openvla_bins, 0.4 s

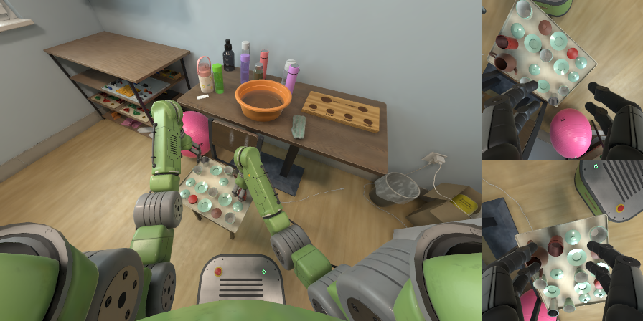R 20 141 772, 0 60 80, -63 62 -46, 77, tips 18 -47 147, 18 46 147, -18 46 147, -18 -46 147. L -244 -7 732, -1 59 80, -98 14 -11, 77, tips 18 47 146, 18 -46 146, -18 -46 146, -18 46 146. Base. Head 0 53. Camera 1343, 0 -60 -80

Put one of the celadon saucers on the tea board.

128 128 128 128 128 128 156 128 128 128 128 128 128 128 128 128 128 128 128 129 159 171 127 123 121 156 128 128 128 128 128 128 128 128 128 128 128 128 128 128 128 128 128
